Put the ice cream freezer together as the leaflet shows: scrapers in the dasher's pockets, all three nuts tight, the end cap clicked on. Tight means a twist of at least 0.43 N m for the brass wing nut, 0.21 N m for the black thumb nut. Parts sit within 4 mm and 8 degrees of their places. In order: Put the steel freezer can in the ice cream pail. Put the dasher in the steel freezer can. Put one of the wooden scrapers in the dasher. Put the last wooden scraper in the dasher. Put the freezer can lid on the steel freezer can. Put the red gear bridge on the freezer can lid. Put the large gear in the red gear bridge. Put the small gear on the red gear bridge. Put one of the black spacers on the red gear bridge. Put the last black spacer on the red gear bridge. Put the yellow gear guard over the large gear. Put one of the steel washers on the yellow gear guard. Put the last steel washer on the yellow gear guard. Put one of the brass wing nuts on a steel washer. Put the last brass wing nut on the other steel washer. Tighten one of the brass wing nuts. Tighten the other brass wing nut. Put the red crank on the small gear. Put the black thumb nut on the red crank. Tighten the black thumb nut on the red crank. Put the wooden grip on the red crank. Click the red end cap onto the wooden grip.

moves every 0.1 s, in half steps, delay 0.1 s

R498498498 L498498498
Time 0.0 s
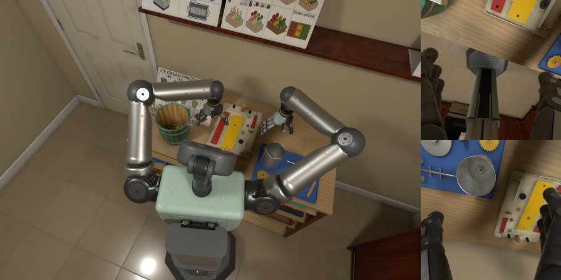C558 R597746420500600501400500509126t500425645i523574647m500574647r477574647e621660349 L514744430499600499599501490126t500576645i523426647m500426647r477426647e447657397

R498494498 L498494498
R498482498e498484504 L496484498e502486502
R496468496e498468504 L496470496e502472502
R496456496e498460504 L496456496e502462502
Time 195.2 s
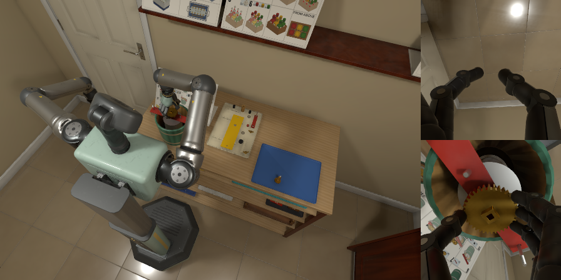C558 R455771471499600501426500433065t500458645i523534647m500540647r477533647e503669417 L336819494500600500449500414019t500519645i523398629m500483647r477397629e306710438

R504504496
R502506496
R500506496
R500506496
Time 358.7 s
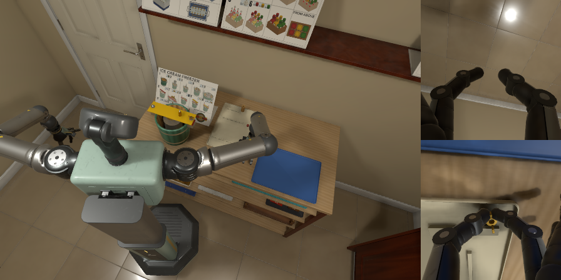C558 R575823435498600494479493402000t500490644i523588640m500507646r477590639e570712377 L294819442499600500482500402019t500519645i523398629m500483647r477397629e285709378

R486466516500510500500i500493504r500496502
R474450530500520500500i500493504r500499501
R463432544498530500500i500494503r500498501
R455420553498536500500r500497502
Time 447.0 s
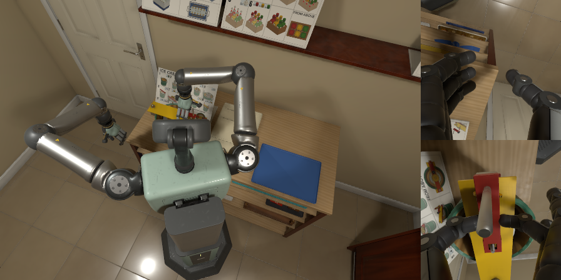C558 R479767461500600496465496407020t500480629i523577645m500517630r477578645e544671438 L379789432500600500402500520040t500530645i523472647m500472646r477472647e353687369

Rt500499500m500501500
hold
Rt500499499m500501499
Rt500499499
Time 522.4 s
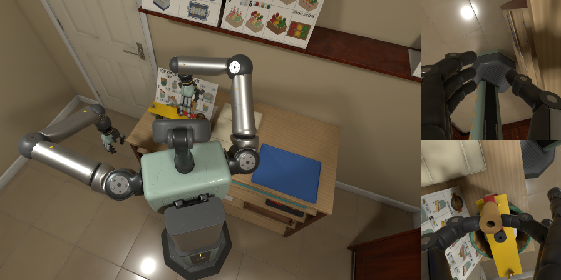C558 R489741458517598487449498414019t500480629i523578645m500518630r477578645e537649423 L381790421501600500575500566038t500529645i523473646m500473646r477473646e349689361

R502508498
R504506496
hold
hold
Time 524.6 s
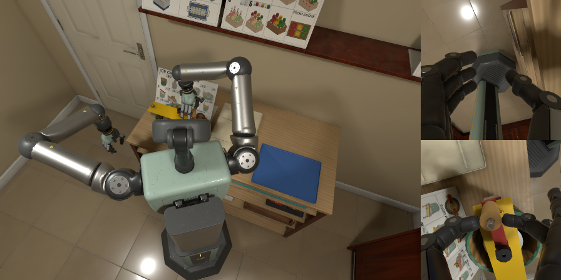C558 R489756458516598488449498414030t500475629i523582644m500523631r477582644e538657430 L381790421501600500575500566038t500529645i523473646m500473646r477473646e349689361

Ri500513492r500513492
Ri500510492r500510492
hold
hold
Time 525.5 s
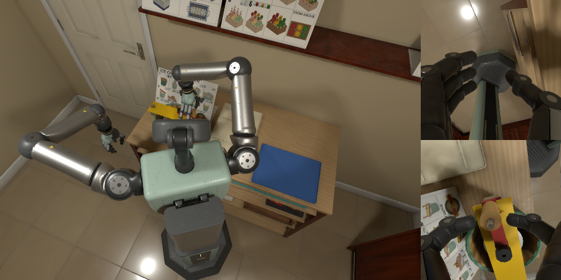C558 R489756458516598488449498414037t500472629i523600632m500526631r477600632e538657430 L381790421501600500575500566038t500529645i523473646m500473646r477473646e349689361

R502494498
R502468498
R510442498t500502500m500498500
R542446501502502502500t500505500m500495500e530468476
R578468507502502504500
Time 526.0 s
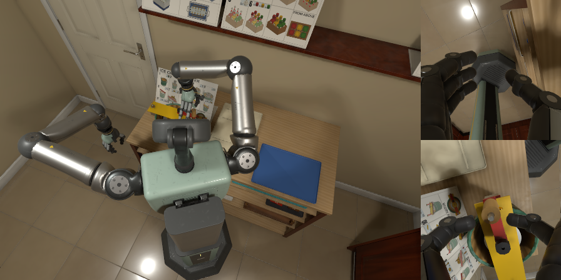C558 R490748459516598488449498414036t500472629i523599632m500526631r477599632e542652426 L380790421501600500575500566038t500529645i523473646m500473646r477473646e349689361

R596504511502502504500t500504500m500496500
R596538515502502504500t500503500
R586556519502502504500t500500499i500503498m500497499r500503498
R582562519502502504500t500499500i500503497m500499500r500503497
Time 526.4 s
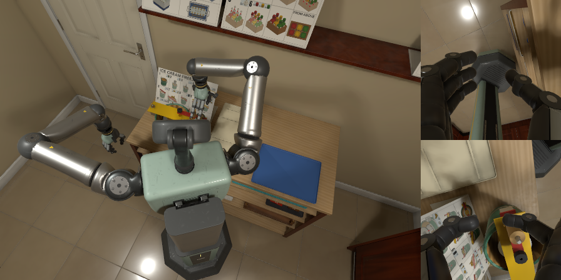C558 R507749461513599490447498415027t500476629i523599632m500521631r477599632e556652425 L381789421501600500575500566038t500529645i523473646m500473646r477473646e349689361

R578566517i500503497e564550519
R574568517502502504500t500501499i500501499m500497499r500501499e562556517
R574570519504502504500t500501500i500501499m500500501r500501499e562562515
R576570521504502504500t500502500e558564511
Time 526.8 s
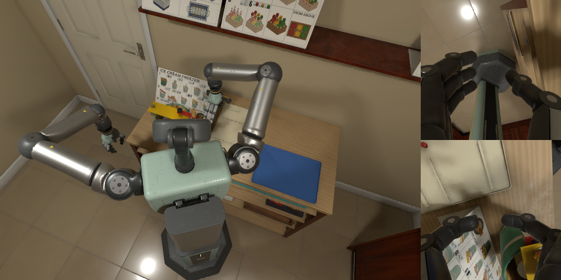C558 R526766466509599491446497416025t500476629i523602630m500519630r477602630e575666429 L380790421501600500575500566038t500529645i523473646m500473646r477473646e349689361

R574570523504502504500m500501500e556568509
R572572523504502504500m500501500e550566505
R570572523e546568503
R570572523504502504500e542572501
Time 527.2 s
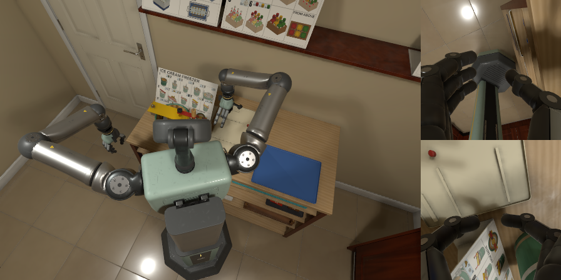C558 R542782472506600493445497417025t500478629i523602629m500520631r477602629e587681430 L381790421501600500575500566038t500529645i523473646m500473646r477473646e349689361

R570570523504502504500e542570495
R570570523504502504500e536568494
R568570525504502504500e528558494
R568568525504500504500e522556494
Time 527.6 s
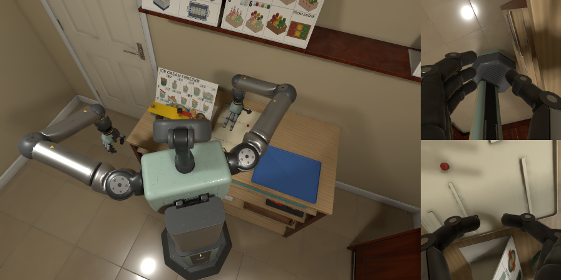C558 R558799478503600494444497417025t500478629i523602629m500520631r477602629e595695428 L381790421501600500575500566038t500529645i523473646m500473646r477473646e349689361

R568570525504502504500e520560494
R566568525504502504500e508556498
R564564525504502504500
R560560521
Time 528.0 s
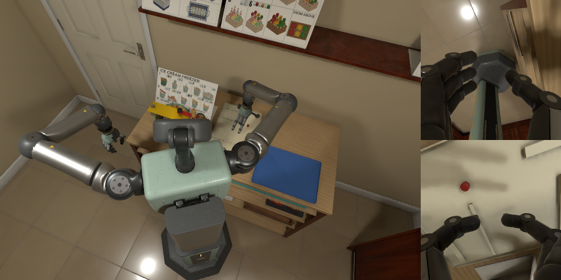C558 R573814484500600496443497418025t500478629i523602629m500520631r477602629e598707427 L381790421500600500575500566038t500529645i523473646m500473646r477473646e349689361

R538538514504500502500e498532504
R518518506e502528500
R508504500e500514504
R502498498
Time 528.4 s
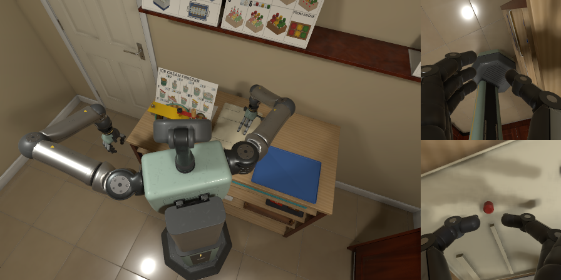C558 R580822488498600498443497418025t500478629i523602629m500520631r477602629e598712427 L381790422500600500575500566038t500529645i523473646m500473646r477473646e349689361

hold
hold
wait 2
R498498498
R496496498
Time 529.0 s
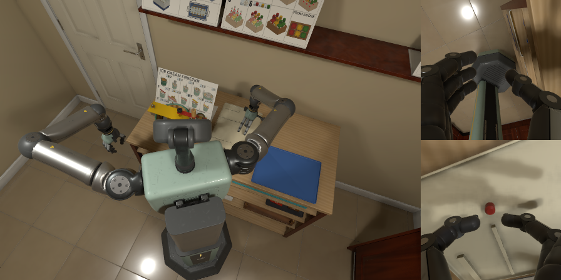C558 R580822488499600498443498418025t500478629i523602629m500520631r477602629e598712427 L381790422500600500575500566038t500529645i523473646m500473646r477473646e349689361

hold
hold
R498498496
hold
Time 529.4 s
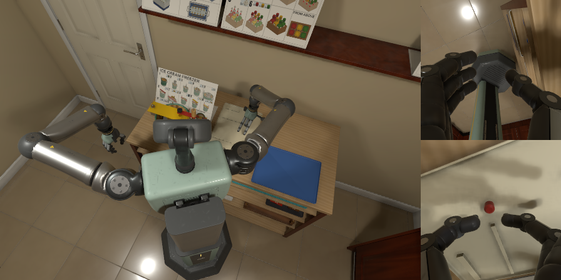C558 R580822488499600498443498418025t500478629i523602629m500520631r477602629e598712427 L381790421500600500575500566038t500529645i523473646m500473646r477473646e349689361

R500504498
R500514500
R500520500
R500522498
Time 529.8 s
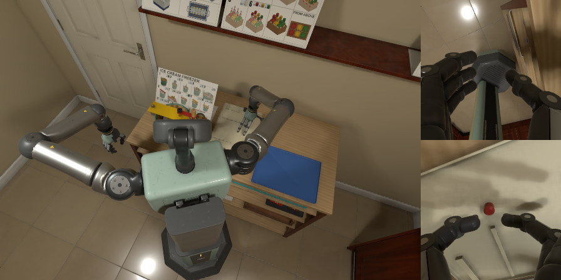C558 R580825488499600498443498418025t500478629i523602629m500520631r477602629e597713428 L381790421500600500575500566038t500529645i523473646m500473646r477473646e349689361

R500522498
R500522498
R500518498
hold
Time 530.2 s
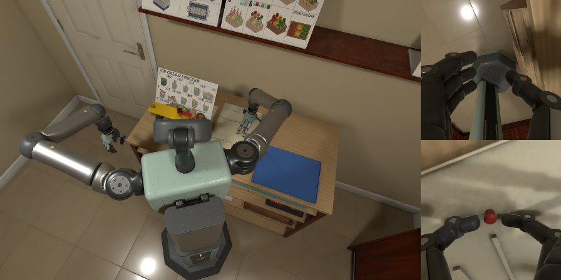C558 R580830488499600498443498418025t500478629i523602629m500520631r477602629e596716429 L381790421500600500575500566038t500529645i523473646m500473646r477473646e349689361

hold
hold
R500498498500502500500t500503500m500497500
Rt500505500m500495500
Rm500495500
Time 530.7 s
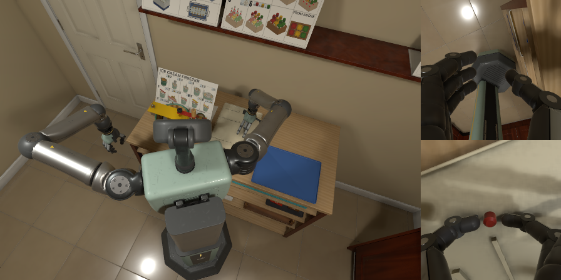C558 R580830488498600498442498418023t500479629i523602629m500519631r477602629e596716429 L381790421500600500575500566038t500529645i523473646m500473646r477473646e349689361

Rt500504500m500495500
Rt500503500m500495500
Rt500503500m500495500
Rt500499499m500499499
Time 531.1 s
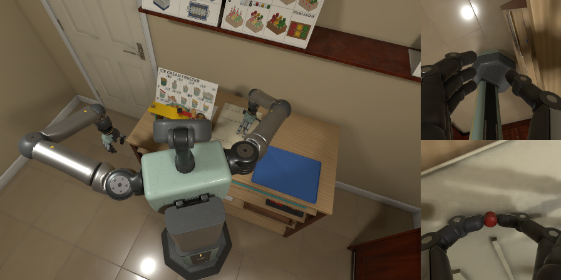C558 R580830488498600498442497419014t500483629i523602629m500514631r477602629e596716429 L381790421500600500575500566038t500529645i523473646m500473646r477473646e349689361

Rt500501498i500498502m500497497r500498502
Rt500502497i500494505m500494496r500494505
Rt500503498m500495497
Rt500503499i500494505m500495498r500494505
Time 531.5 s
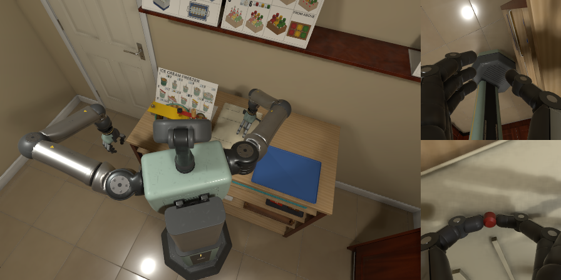C558 R580830488499600498442497419012t500483628i523599632m500513630r477599632e596716429 L381790421500600500575500566038t500529645i523473646m500473646r477473646e349689361

Ri500494505r500494505
Rt500503499i500493505r500493505
Ri500493505m500495498r500493505
hold
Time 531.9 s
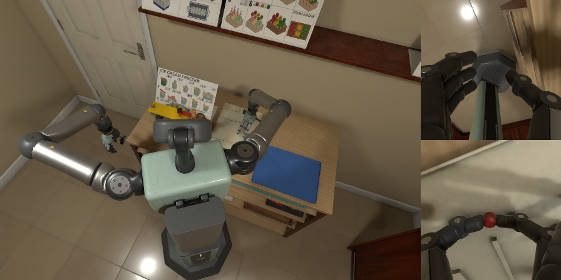C558 R580830488498600498442497419012t500483628i523593637m500512630r477594636e596716429 L381790421500600500575500566038t500529645i523473646m500473646r477473646e349689361

Rt500504499i500493504r500493504
R500496498
R500492498i500493504r500493504
R502486500i500493504m500494498r500493504
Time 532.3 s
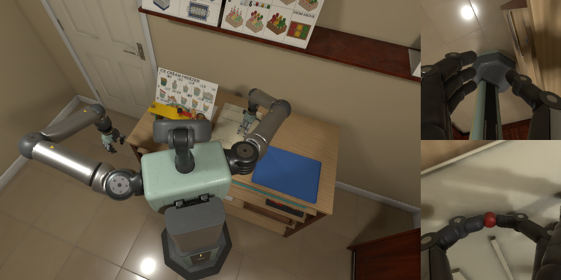C558 R579829488498600498442497418012t500483629i523588640m500513630r477589639e596716429 L381790421501600500575500566038t500529645i523473646m500473646r477473646e349689361

R500480498i500493504r500493504
R492470492i500494503r500493504
R482460486500498500500
R466440478i500497501r500496502
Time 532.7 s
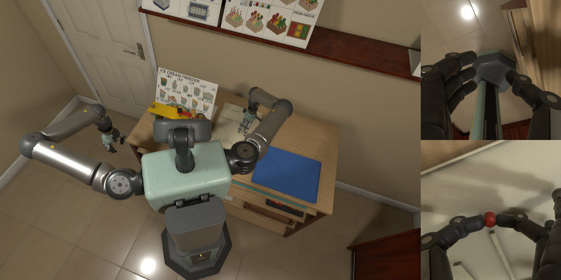C558 R579824487498600498442498418011t500483629i523581644m500513631r477581644e598713427 L381790422500600500575500566038t500529645i523473646m500473646r477473646e349689361

R452422473
R440416471500498500500
R438420473i500499501e498462500
R434422475
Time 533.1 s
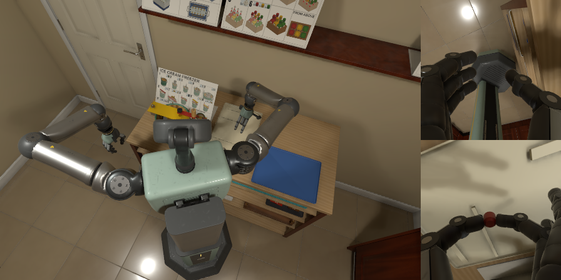C558 R567808482498600499443498418011t500483629i523579645m500513631r477578645e602705424 L381790421500600500575500566038t500529645i523473646m500473646r477473646e349689361

R430424475498498500500
R430430475e480458512
R426428477500498500500e470444516
R426428477e464446518
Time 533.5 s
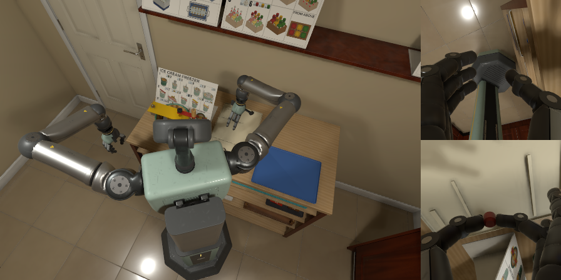C558 R552792477498600498444498417011t500483629i523578645m500513631r477578645e598695426 L381790422500600500575500566038t500529645i523473646m500473646r477473646e349689361

R424430475498498500500e458444519
R424432477e456444517
R424430477e450440515
R428432475500498500500e448440511
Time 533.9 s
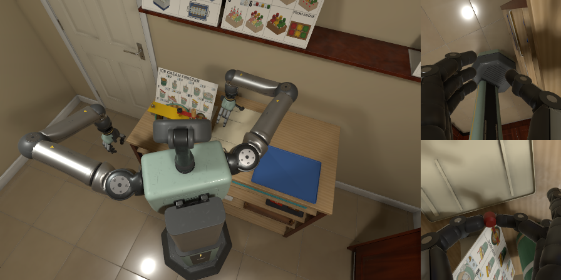C558 R535777472499600498445498416011t500483629i523578645m500513631r477578645e590682429 L381790421501600500575500566038t500529645i523473646m500473646r477473646e349689361

R428430475e450448509
R430428473498498502500e448442503
R430428473498498502500e446438497
R432428473500498500500e442436493
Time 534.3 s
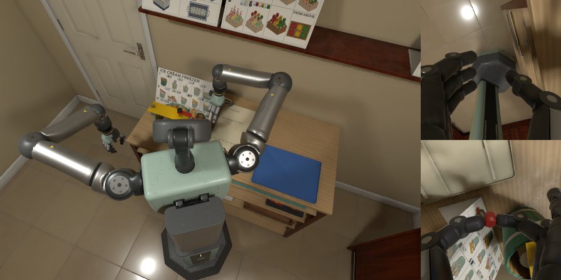C558 R519761466498600498447497416011t500483629i523578645m500513631r477578645e579669428 L381790421501600500575500566038t500529645i523473646m500473646r477473646e349689361

R430432471e442444493
R424438473500498500500e438458497
R418446475e430460495
R416466483498498502500e422464497
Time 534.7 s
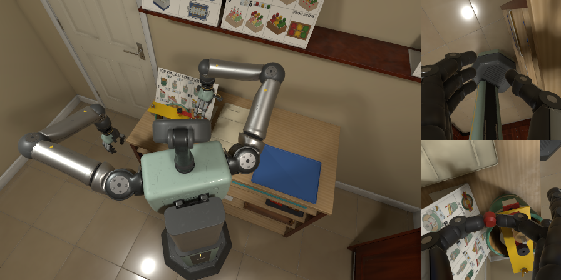C558 R502747460499600498448498415011t500483629i523578645m500513631r477578645e565658427 L381790421501600500575500566038t500529645i523473646m500473646r477473646e349689361

R418484491e424478505
R444498497
R472502498
hold
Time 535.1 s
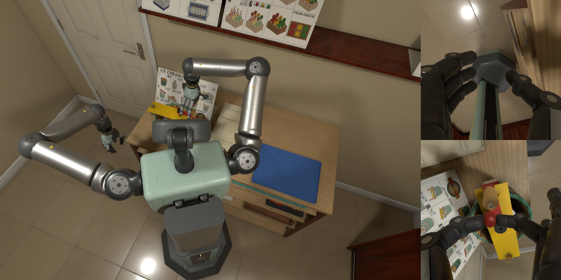C558 R487744459499600497448497414011t500483629i523578645m500513631r477578645e554655428 L380790421501600500575500566038t500529645i523473646m500473646r477473646e349689361

hold
R504498498
hold
R502500498
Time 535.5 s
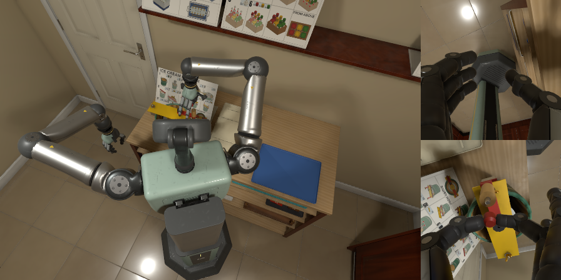C558 R486744459498600497448497414011t500483629i523578645m500513631r477578645e554655428 L381790421501600500575500566038t500529645i523473646m500473646r477473646e349689361

R512512494
R522522490
R520516492
hold
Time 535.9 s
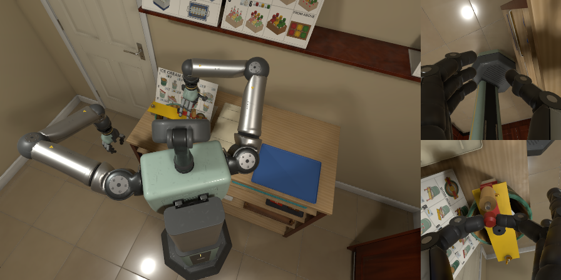C558 R488747458498600497448497414011t500483629i523578645m500513631r477578645e556656428 L380790421501600500575500566038t500529645i523473646m500473646r477473646e349689361

hold
hold
hold
hold
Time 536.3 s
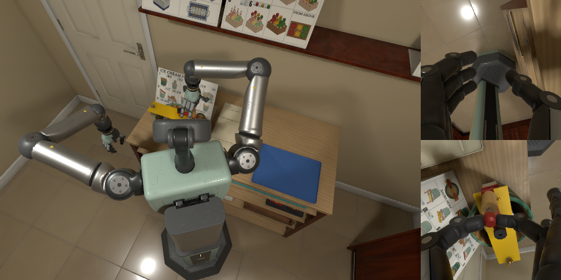C558 R489747458498600497448497414011t500483629i523578645m500513631r477578645e557656428 L381790421501600500575500566038t500529645i523473646m500473646r477473646e349689361

R506500498
R508500498
hold
hold
